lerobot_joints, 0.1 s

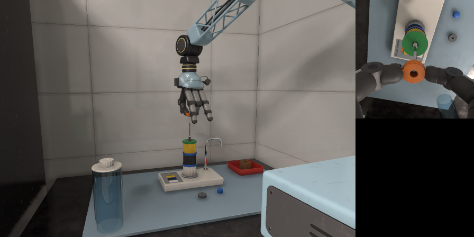R joints 16 45 31 78 -24 63 -167, 845 28 299, 0 0 -100, -100 -8 0, 26, tips 0 -27 157, 30 108 170, 0 22 160, -30 95 177. Torso joints 604. Camera -33 414 415, 93 -35 -13, -36 -93 -1
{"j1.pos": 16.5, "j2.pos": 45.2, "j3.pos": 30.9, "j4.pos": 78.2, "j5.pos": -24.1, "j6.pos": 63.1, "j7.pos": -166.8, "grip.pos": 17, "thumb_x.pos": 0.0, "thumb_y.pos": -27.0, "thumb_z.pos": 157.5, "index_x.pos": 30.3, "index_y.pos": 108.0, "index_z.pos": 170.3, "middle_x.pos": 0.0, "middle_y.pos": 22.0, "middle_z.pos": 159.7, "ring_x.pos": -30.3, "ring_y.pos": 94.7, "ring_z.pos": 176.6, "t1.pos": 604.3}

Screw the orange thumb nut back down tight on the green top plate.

{"j1.pos": 16.5, "j2.pos": 45.2, "j3.pos": 30.8, "j4.pos": 78.3, "j5.pos": -24.1, "j6.pos": 63.1, "j7.pos": -166.7, "grip.pos": 7, "thumb_x.pos": 0.0, "thumb_y.pos": -22.1, "thumb_z.pos": 155.5, "index_x.pos": 30.3, "index_y.pos": 108.0, "index_z.pos": 170.4, "middle_x.pos": 0.0, "middle_y.pos": 14.3, "middle_z.pos": 156.7, "ring_x.pos": -30.3, "ring_y.pos": 94.6, "ring_z.pos": 176.7, "t1.pos": 604.3}
